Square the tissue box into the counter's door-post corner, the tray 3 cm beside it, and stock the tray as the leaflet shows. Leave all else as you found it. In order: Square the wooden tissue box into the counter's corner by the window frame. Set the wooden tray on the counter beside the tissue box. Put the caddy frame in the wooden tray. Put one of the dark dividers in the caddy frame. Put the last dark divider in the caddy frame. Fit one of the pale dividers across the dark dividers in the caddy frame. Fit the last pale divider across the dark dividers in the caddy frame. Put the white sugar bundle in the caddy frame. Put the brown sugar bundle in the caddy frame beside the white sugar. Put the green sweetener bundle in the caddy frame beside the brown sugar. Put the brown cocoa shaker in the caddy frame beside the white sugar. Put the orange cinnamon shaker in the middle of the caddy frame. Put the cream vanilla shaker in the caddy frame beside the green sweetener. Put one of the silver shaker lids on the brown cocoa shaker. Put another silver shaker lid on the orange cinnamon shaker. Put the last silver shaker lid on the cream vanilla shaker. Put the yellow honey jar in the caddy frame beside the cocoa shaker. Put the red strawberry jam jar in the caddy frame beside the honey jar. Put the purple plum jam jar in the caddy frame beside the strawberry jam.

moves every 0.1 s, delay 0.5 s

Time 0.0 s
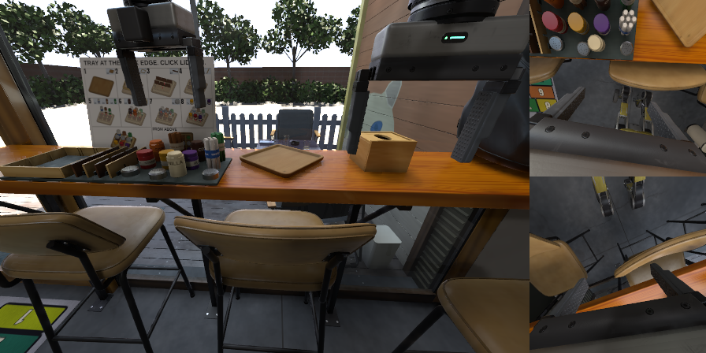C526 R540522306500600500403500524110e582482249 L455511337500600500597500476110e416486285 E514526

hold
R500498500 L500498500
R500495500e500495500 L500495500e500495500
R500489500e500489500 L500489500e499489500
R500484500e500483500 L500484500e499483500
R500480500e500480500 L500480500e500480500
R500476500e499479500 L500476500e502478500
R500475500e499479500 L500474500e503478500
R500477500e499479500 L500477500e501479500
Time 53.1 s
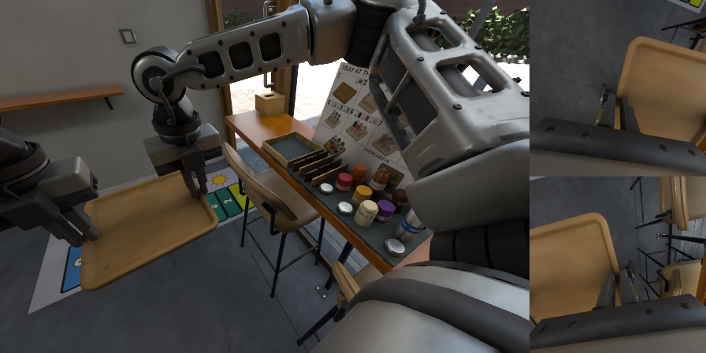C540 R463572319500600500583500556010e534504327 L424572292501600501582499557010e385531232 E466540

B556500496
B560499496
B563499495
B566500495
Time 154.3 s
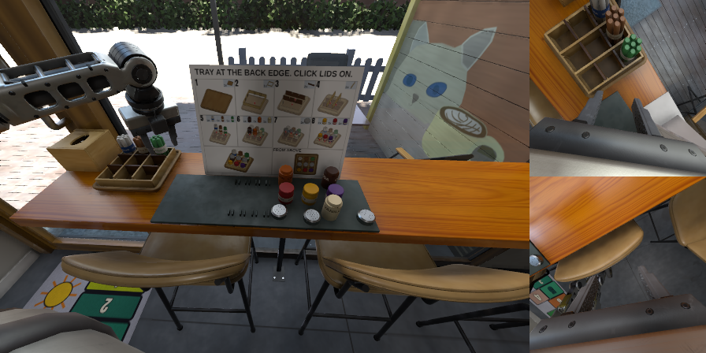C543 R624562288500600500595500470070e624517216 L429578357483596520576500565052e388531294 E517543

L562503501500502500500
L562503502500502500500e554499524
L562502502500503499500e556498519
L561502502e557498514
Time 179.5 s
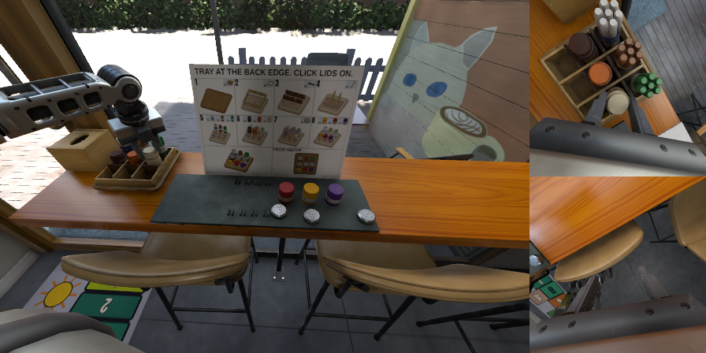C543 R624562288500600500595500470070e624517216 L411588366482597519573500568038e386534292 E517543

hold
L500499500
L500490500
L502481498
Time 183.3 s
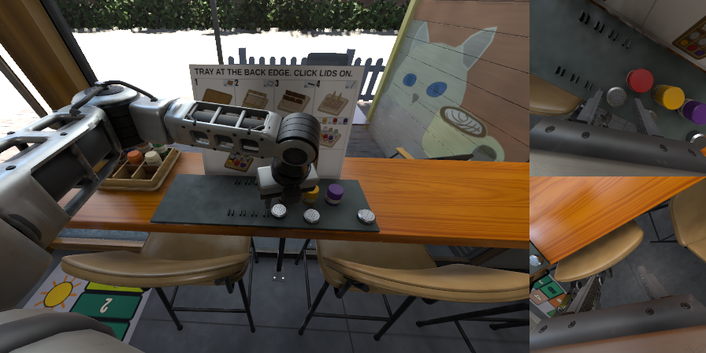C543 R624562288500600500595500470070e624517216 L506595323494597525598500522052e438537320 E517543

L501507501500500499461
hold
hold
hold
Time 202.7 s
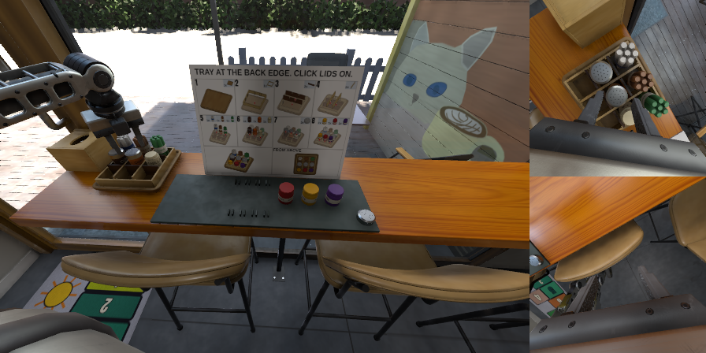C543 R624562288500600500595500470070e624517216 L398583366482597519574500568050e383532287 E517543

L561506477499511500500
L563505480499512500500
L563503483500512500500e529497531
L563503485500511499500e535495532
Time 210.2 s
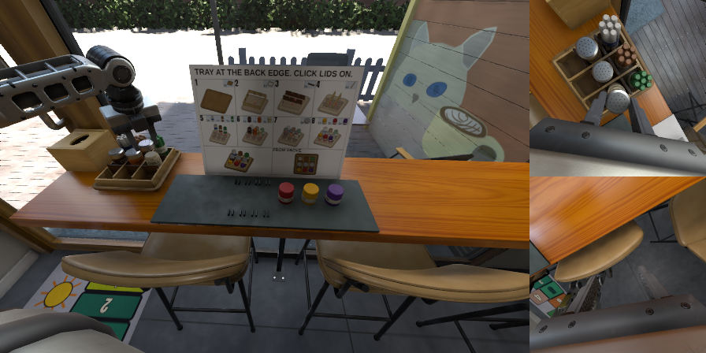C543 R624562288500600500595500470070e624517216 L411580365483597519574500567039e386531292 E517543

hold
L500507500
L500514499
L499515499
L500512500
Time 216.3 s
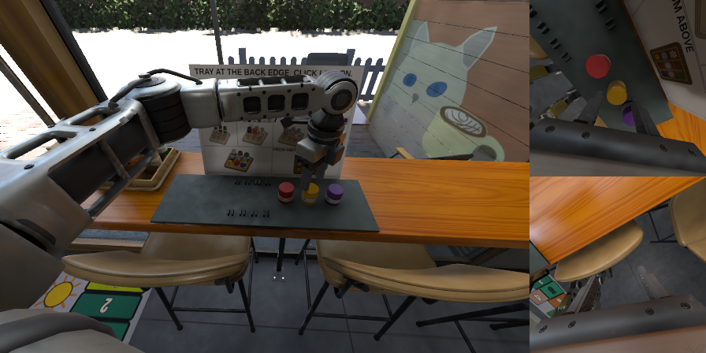C543 R624562288500600500595500470070e624517216 L527587334500600500573500568050e456534320 E517543

L499506499
L497511499
L497513499
L499510499
L500506499
L500503500500500500460
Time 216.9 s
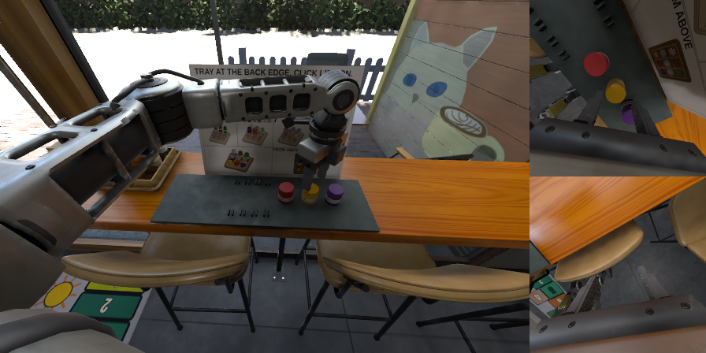C543 R624562288500600500595500470070e624517216 L528587334500600500573500568050e457534319 E517543

L500502500500500500460
L500501500500500500460
L500501500500500500490
L500501500500500500490
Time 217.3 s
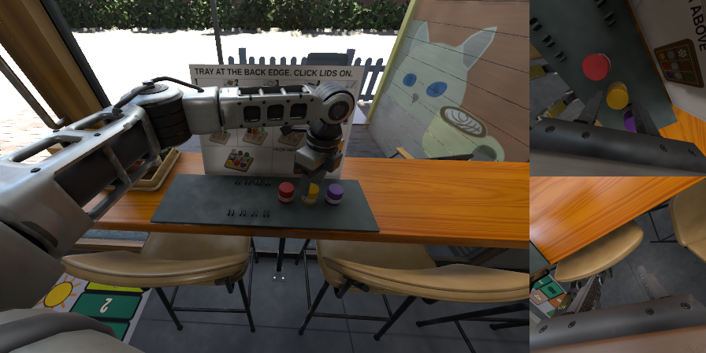C543 R624562288500600500595500470070e624517216 L527592333500600500573500568050e456536319 E517543

L500501500500500500490
L500499500
L500490500
L499479500e500486501
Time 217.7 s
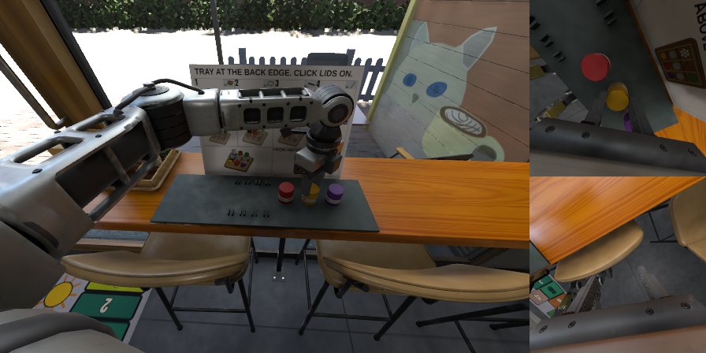C543 R624562288500600500595500470070e624517216 L527592333500600500573500568038e456537320 E517543

L493468501
L483464502
L464474505
L447489507
L439498508e443499497
L438500508e443498492
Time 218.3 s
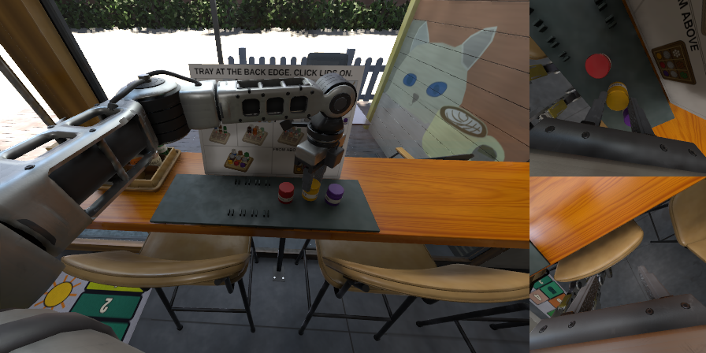C543 R624562288500600500595500470070e624517216 L526586333500600500573500568038e455534320 E517543

L438500507
L438500507
L437500508
L438500508
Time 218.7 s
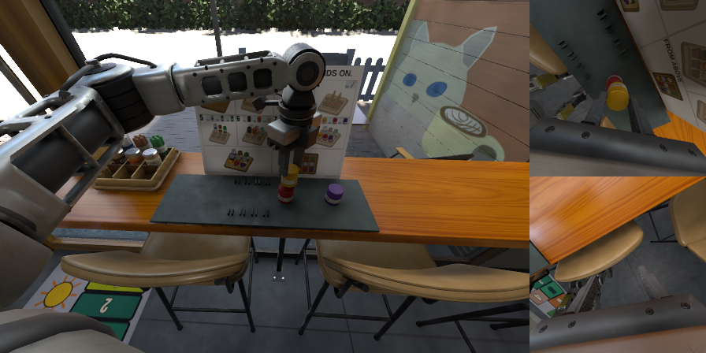C543 R624562288499600500595501470070e624517216 L509577335501600501573499568038e441529320 E517543

L438500508
L438500508
L438500508e464499470
L438501508e469497470
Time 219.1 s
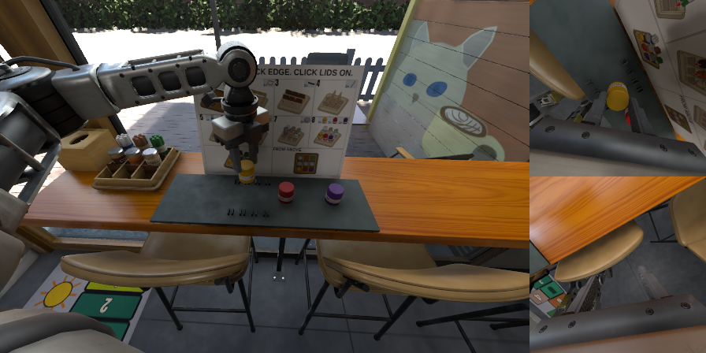C543 R624561288499600500595501470070e624517216 L482577339501600501573499568038e417530315 E517543

L439501509
L439502509
L438502509
L438503509
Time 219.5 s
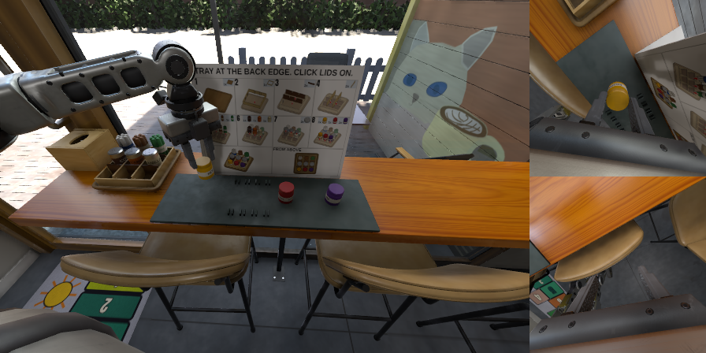C543 R624561288499600500595501470070e624517216 L455577342501600500573499568038e397531303 E517543

L439503510
L439504510
L441504510
L446503509
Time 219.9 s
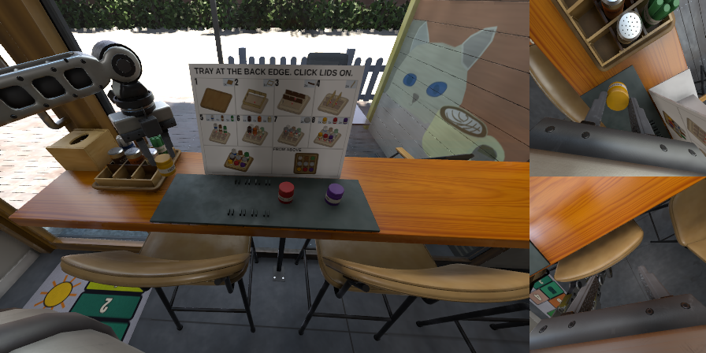C543 R624561288499600500595500470070e624517216 L428578346501600500573499568038e385531291 E517543

L459502507500500501500
L472502505
L484501503
L492500502
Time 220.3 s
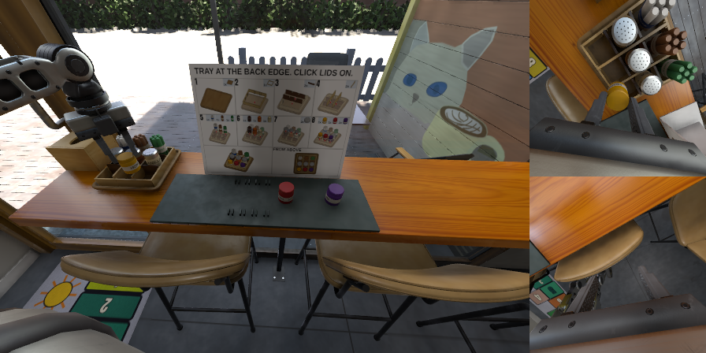C543 R624561288500600500595500470070e624517216 L402580350501600500573500568038e379532282 E517543

L497500501
hold
hold
hold
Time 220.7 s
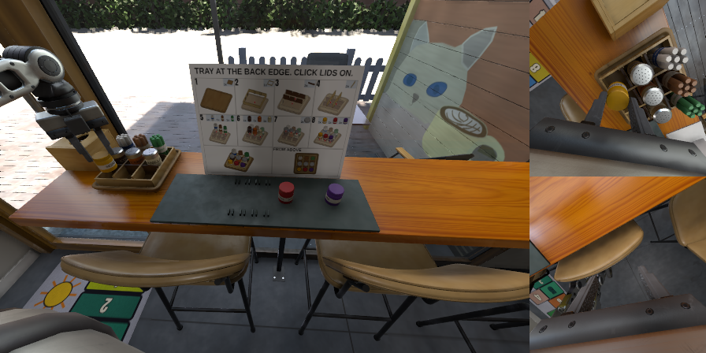C543 R624561288500600500595500470070e624517216 L386581352500600500573500568038e379533281 E517543

hold
L500507500
L499514500
L499519500
L499521500
L500517500
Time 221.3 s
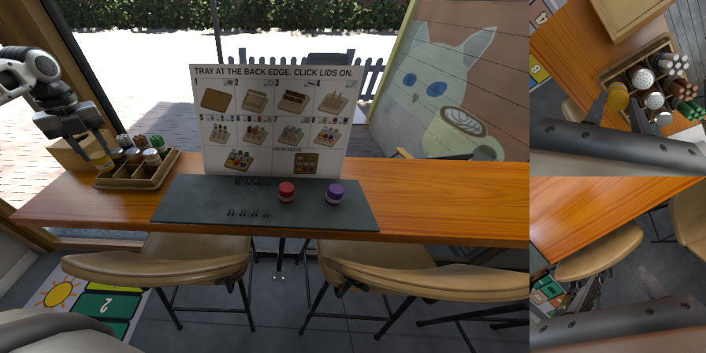C543 R624561288500600500595500470070e624517216 L384581353500600500573500568038e379533281 E517543

L500512500
L500507500
L500504500500500500510
hold
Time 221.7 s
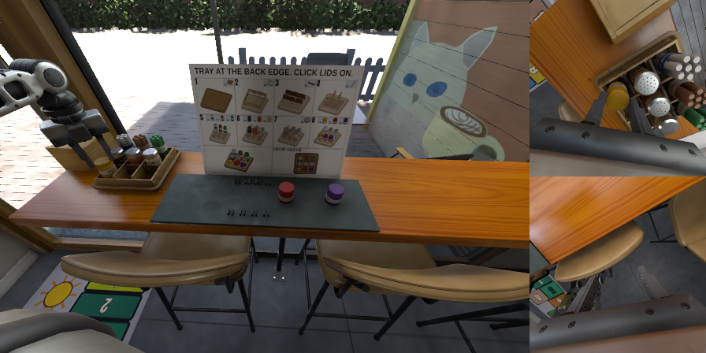C543 R624561288500600500595500470070e624517216 L384587353500600500573500568038e379533281 E517543

L500501500
hold
L500499500
L500490500
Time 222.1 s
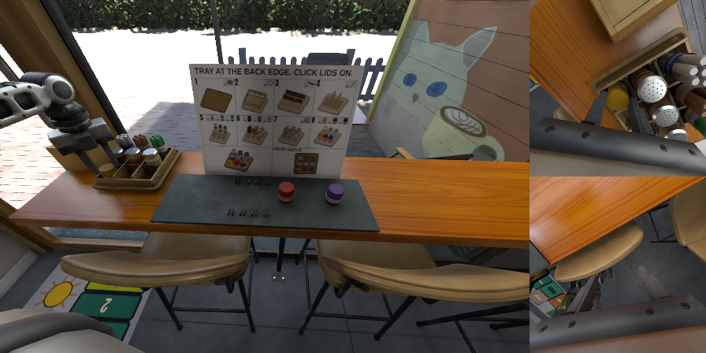C543 R624561288500600500595500470070e624517216 L384592353500600500573500568038e379534281 E517543

L502481500
L513477498
L526478496
L542487493
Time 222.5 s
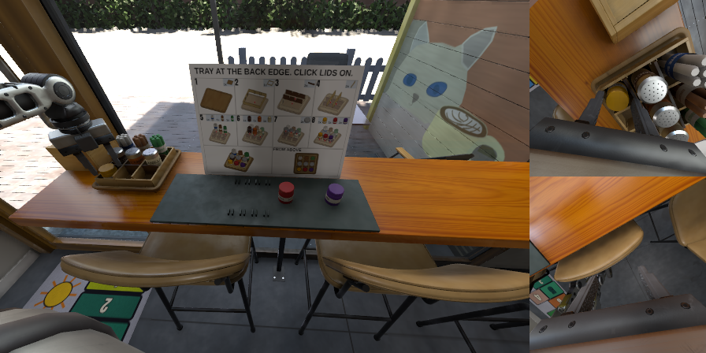C543 R624561288500600500595500470070e624517216 L384592353500600500573500568048e379534281 E517543

L554497491500500500504e501497504
L559503490e503498508
L560503490e506499513
L560503491e509501517
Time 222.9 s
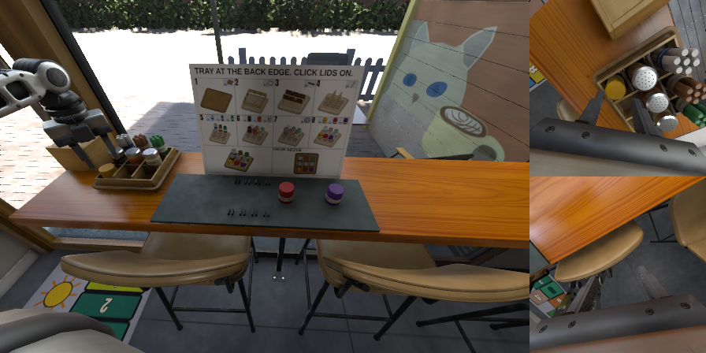C543 R624561288500600500595500470070e624517216 L387584352500600500573500568048e379533281 E517543

L560503491e512500520
L559503491e515501523
L559502491e520500526
L560502491e524500528
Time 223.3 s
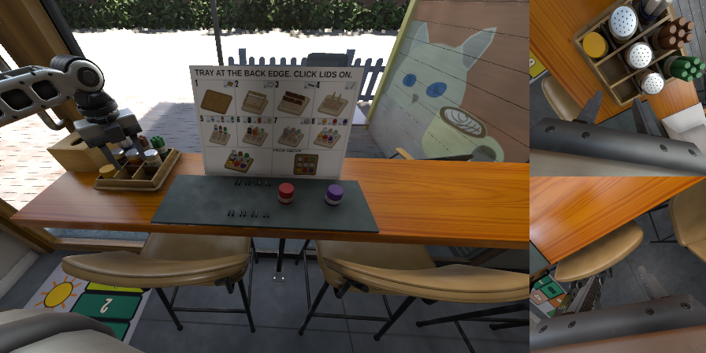C543 R624562288500600500595500470070e624517216 L407584349499600500573500568052e380533283 E517543

L560502491e528500529
L559502492e532501529
L559502492e536501529
L560502492e539501527
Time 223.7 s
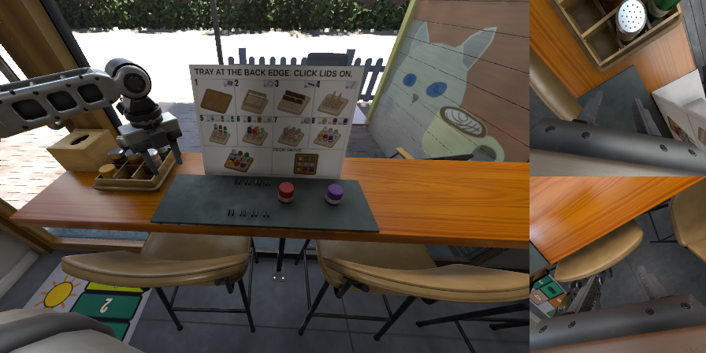C543 R624562288500600500595500470070e624517216 L433584345499600500573500568052e385533291 E517543

L560502492e543501525
L560501492e546499523
L559502492
L557502493
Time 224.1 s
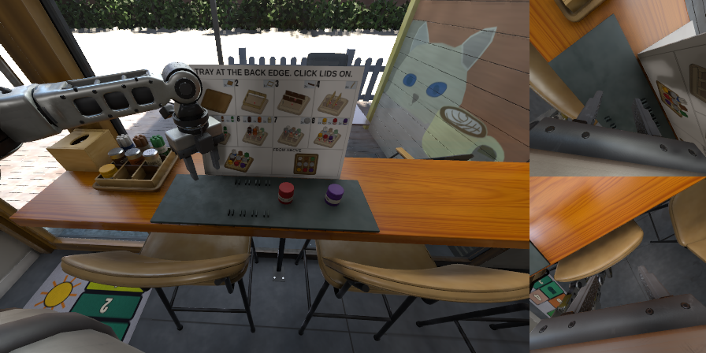C543 R624562288500600500595500470070e624517216 L462585341499600500573500568052e398533304 E517543

L552502493
L541501494
L528500496
L517500498
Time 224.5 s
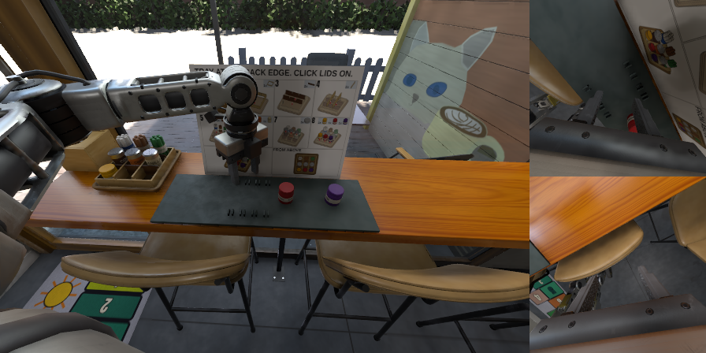C543 R624562288500600500595500470070e624517216 L485586338499600500573501568052e417533315 E517543

L509501499
hold
L501500500
hold
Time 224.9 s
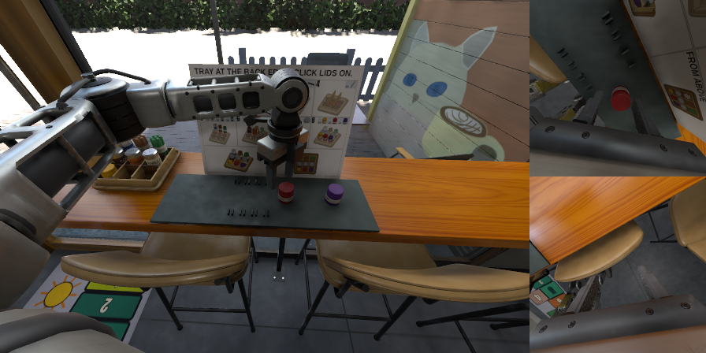C543 R624562288500600500595500470070e623517216 L508587335499600500573501568052e436534320 E517543

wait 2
L499506500
L498511499
L498513499
L499510500
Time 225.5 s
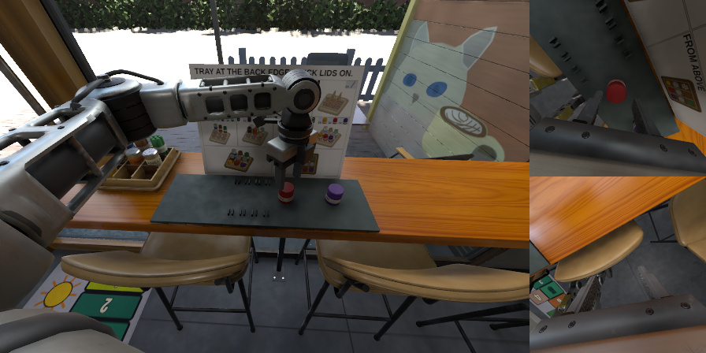C543 R624562288500600500595500470070e624517216 L512587334500600500573500568052e441534320 E517543

L500506500
L500504500500500500460
L500502500500500500460
L500501500500500500460
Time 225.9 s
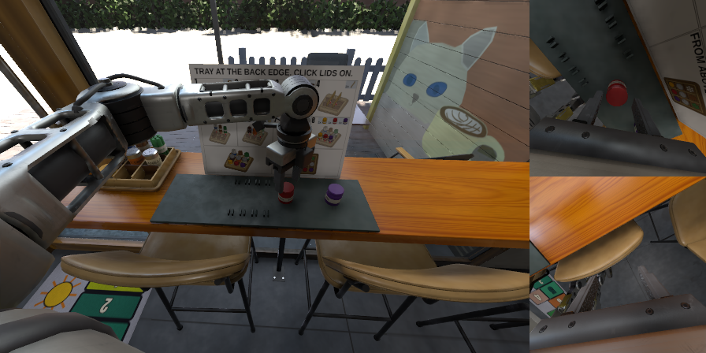C543 R624562288500600500595500470070e624517216 L511590334500600500573500568052e441535320 E517543

L500500500500500500490
L500500500500500500490
L500500500500500500490
L500498500
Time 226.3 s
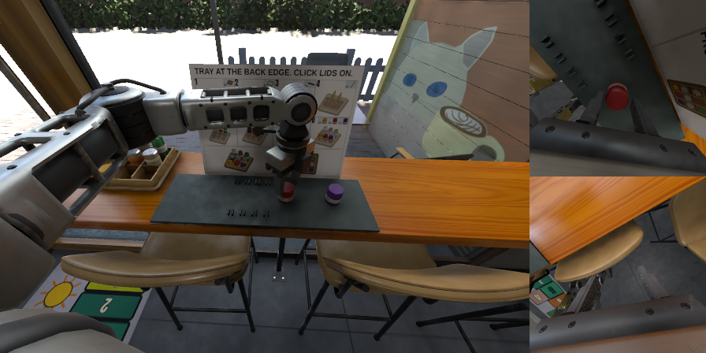C543 R624562288500600500595500470070e624517216 L511592334500600500573500568047e440537320 E517543

L498490500e497493500
L492481501e492487500
L474480504
L455484506
L443489508
L438493509
L437496509
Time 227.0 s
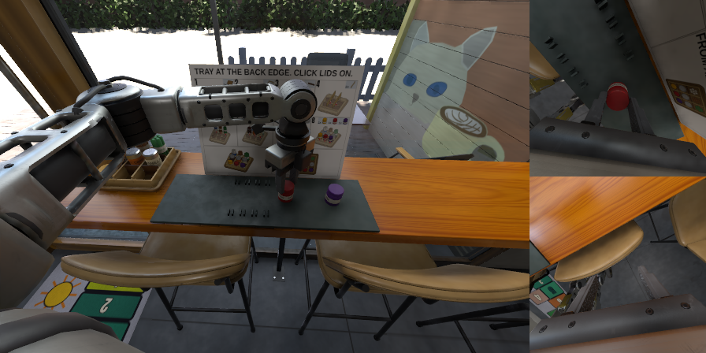C543 R624562288500600500595500470070e624517216 L511591334500600500573500568038e440536320 E517543

L437496509e451497475
L437495509e454496473
L436495509e457498470
L437497509e462499469
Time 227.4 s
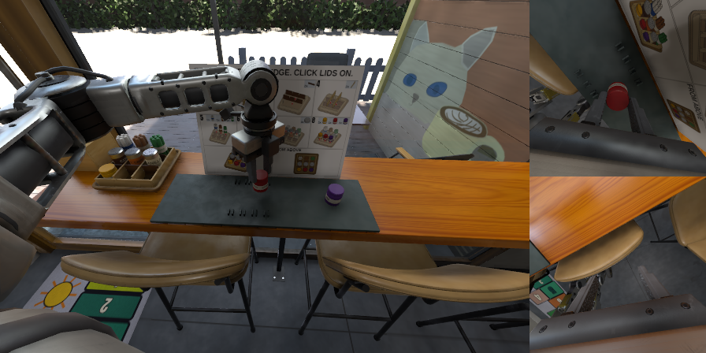C543 R624562288500600500595500470070e624517216 L491583337500600501573499568038e424533318 E517543

L437497510
L437497510
L437498510
L437500512
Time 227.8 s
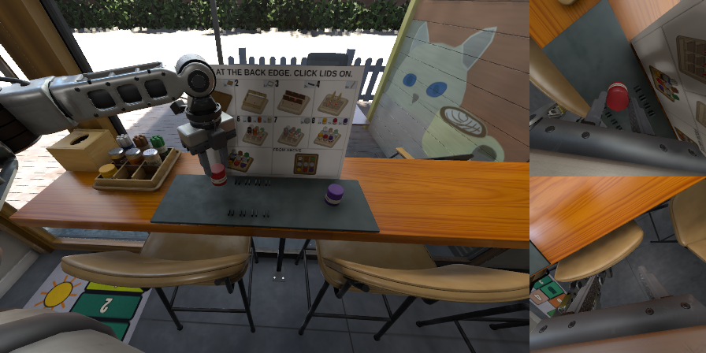C543 R624562288499600500595501470070e624517216 L463582341500600500573500568038e402532307 E517543

L437501512
L440500512
L445500511
L458501509
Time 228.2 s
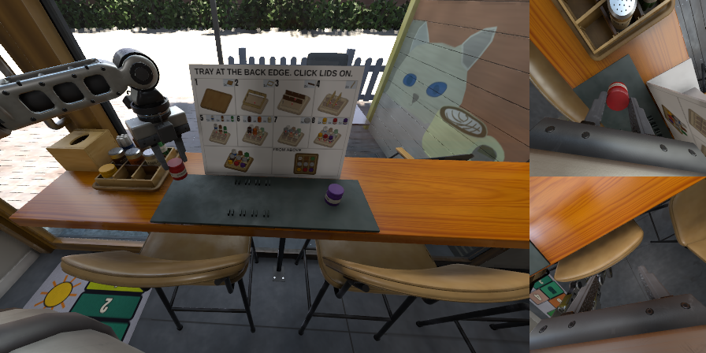C543 R624562288499600500595501470070e624517216 L436580345500600500573500568038e388532294 E517543

L471501506
L484500504
L492500502
L497500501
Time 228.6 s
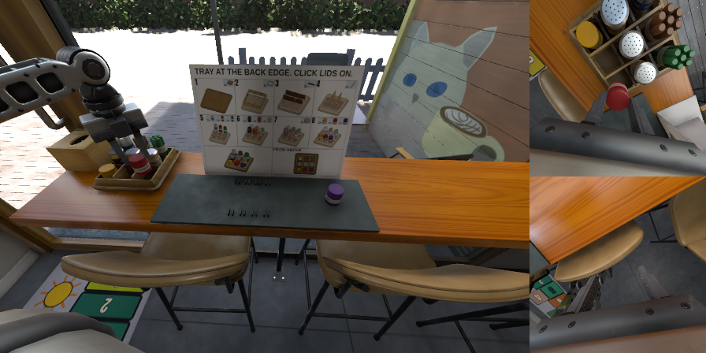C543 R624562288500600500595500470070e624517216 L409581350500600500573500568038e381533285 E517543

hold
hold
hold
hold
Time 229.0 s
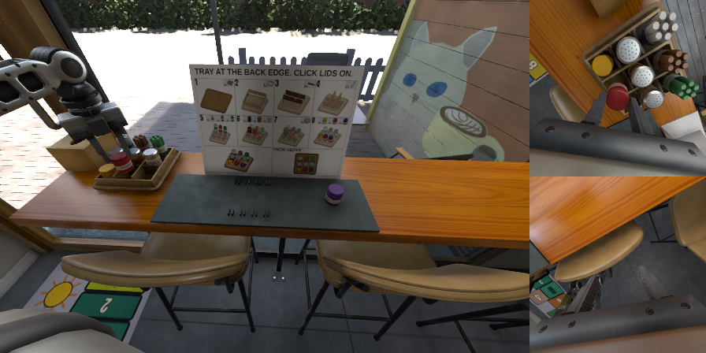C543 R624562288500600500595500470070e624517216 L398581352500600500573500568038e380533283 E517543

L500506500
L500514500
L499520500
L500521500
L500517500
L500512500
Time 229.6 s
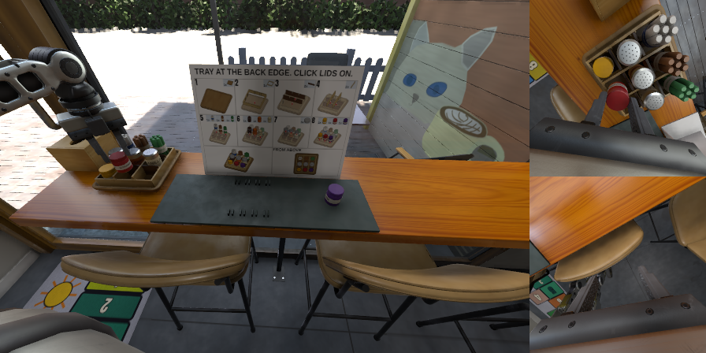C543 R624562288500600500595500470070e624517216 L397581352500600500573500568038e380533283 E517543

L500507500
L500504500500500500510
hold
hold
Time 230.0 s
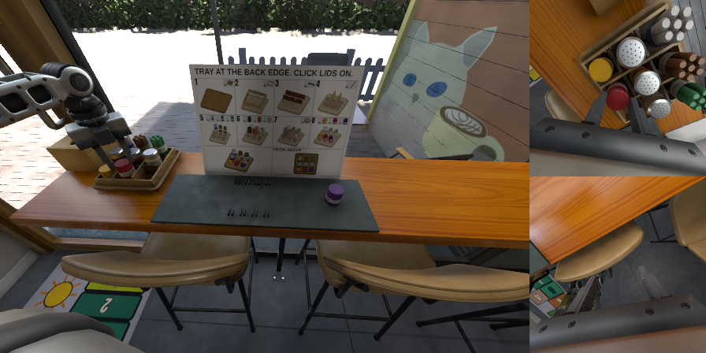C543 R624562288500600500595500470070e624517216 L397587352500600500573500568038e380534282 E517543

hold
L500499500
L500491500
L502481499
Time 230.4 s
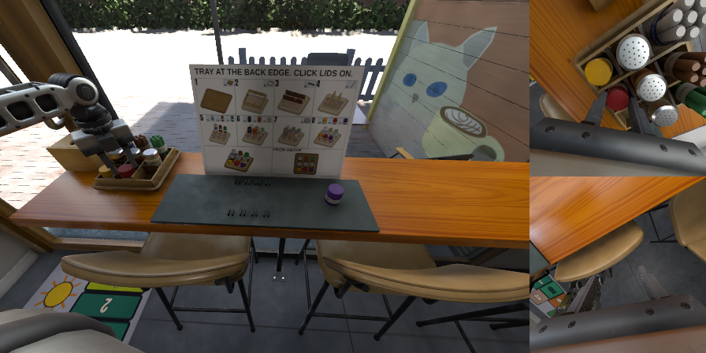C543 R624562288500600500595500470070e624517216 L397592352500600500573500568048e380535282 E517543

L514476497
L528479494
Re500500501 L544488492e504495507
L555499489500500500504
L559503488
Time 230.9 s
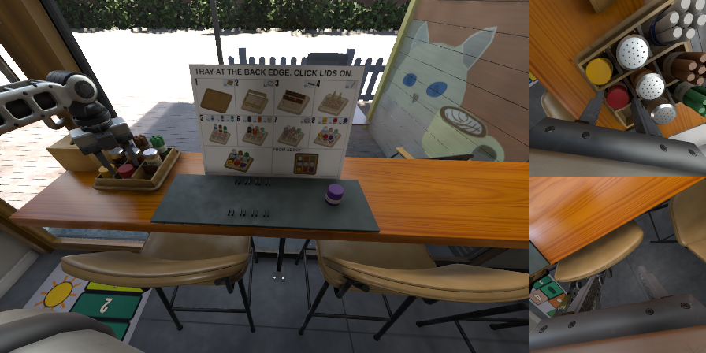C543 R624562288500600500595500470070e624517216 L397590352500600500573500568048e380534282 E517543

L560504488
L561503490
L561503491
L561502491e525499529
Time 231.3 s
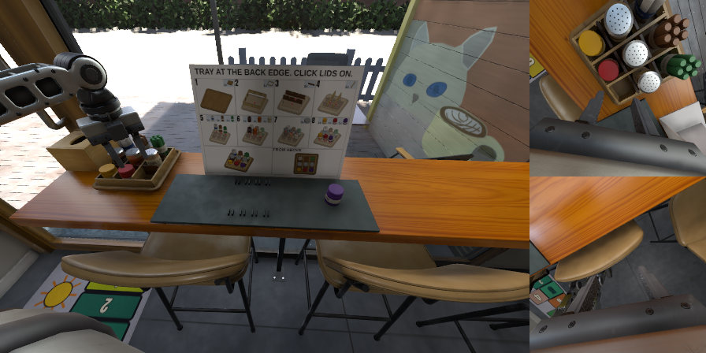C543 R624562288500600500595500470070e624517217 L412583350499600500573500568048e380533284 E517543

L561502492e530497530
L561501493e535499530
L561502493e538501529
L561502494e542501527
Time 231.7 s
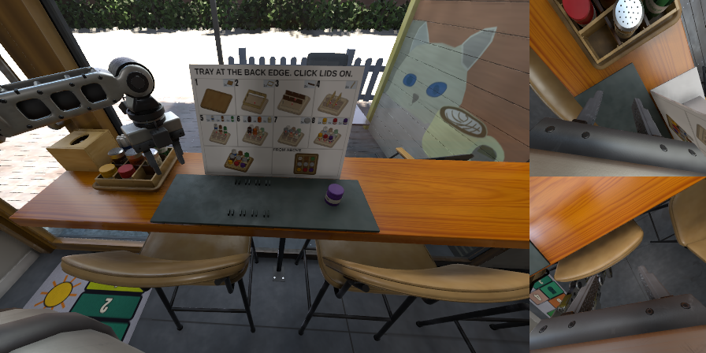C543 R624562288500600500595500470070e624517216 L434584345499600501573500568052e386533292 E517543

L561501494e546500525
L561501494e549499522
L561501493
L561501493
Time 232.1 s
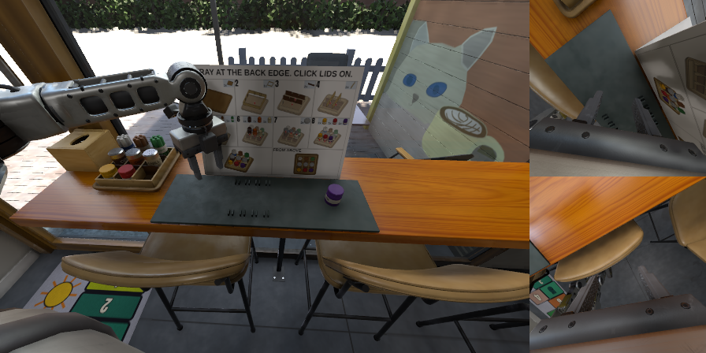C543 R624562288500600500595500470070e624517216 L464585341499600500573500568052e399533305 E517543

L561501494
L560501494
L560502494500501499500
Re500500499 L559502494e557498495
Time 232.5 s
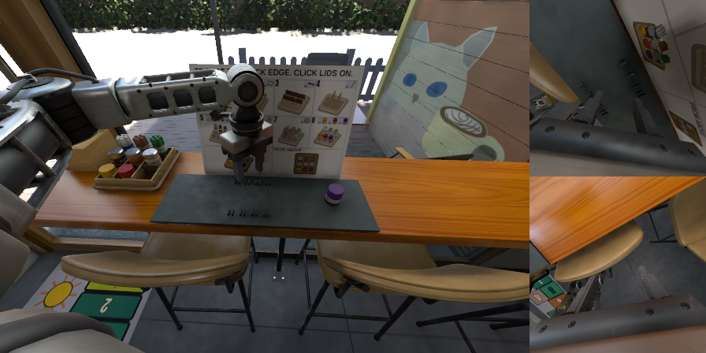C543 R624562288500600500595500470070e624517216 L491586339499600500573501568052e419533316 E517543

L556501494
L546500495
L534501497
L520501499
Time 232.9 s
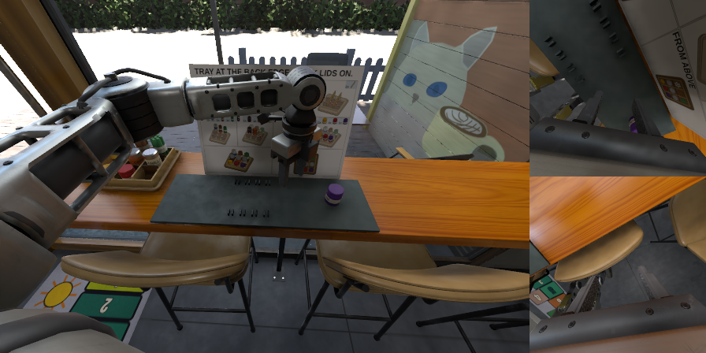C543 R624562288500600500595500470070e624517216 L517586336499600500573501568052e444534320 E517543

L511500500
hold
L502500500
hold
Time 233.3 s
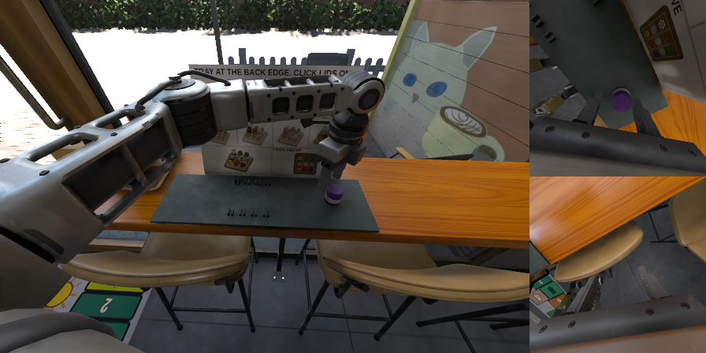C543 R624562288500600500595500470070e623517216 L537587333499600499574501568052e467533317 E517543

L500500500
hold
hold
L498506499
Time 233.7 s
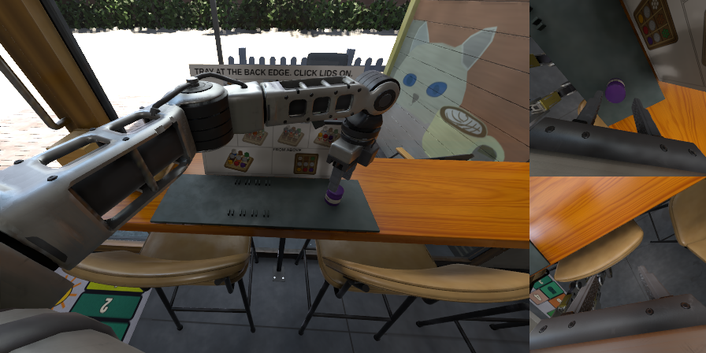C543 R624562288500600500595500470070e624517216 L543587333500600500574500568052e474534314 E517543

L498511498
L498512499
L499510499
L499507500
L500504500500500500460
L500502500500500500460
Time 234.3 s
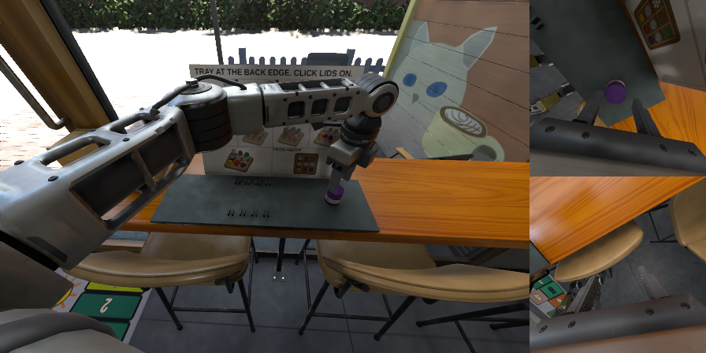C543 R624562288500600500595500470070e624517216 L543588333500600500574500567052e473534315 E517543

L500501500500500500461
hold
hold
hold
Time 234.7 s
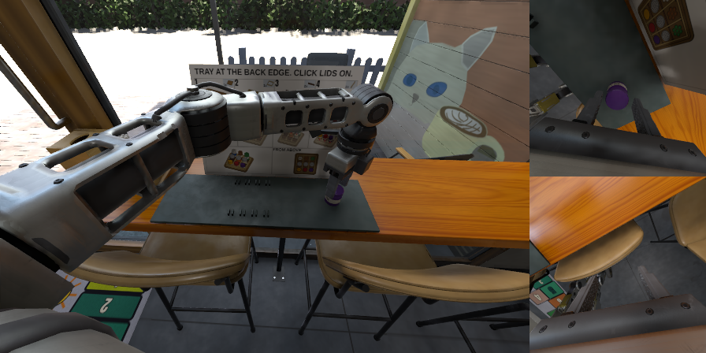C543 R624562288500600500595500470070e624517216 L543592332500600500574500568047e473537315 E517543

L500499500
L499491500
L494483501
L477481503e476487510
L458484505
L446489506
L441494507
L439497507
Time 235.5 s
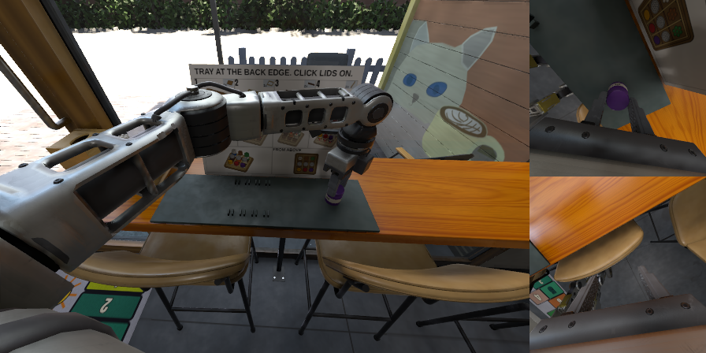C543 R624562288500600500595500470070e624517216 L542592332500600500574500568038e472536315 E517543

L438498506e442499499
L438497507e442497493
L439497507e445497489
L439497507
